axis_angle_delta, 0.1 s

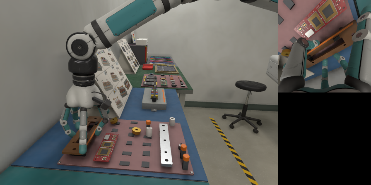R 693 348 35, 5 2 -100, 95 31 5, 57, tips 0 -36 148, 113 -37 129, 21 30 149, -21 30 149, -112 -37 129. Camera 358 720 322, 37 -87 -32, -92 -40 2

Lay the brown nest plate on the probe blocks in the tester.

position: -0.1 0.0 0.5; gripper: 4.2; thumb: 0.0 1.7 -0.7; index: 0.0 0.0 0.0; middle: -0.6 -1.3 -0.4; ring: 0.6 -1.2 -0.4; little: 0.0 0.0 0.0
